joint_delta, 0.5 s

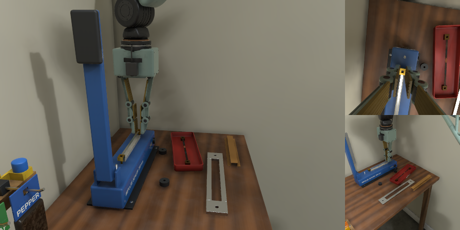R joints 20 55 78 0 47 -111, 906 -312 97, 0 1 -100, -100 -1 0, 14. Torso joints 160. Camera 692 451 400, 13 -94 -32, -99 -14 1

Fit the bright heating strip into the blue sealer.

R500507502502491498493
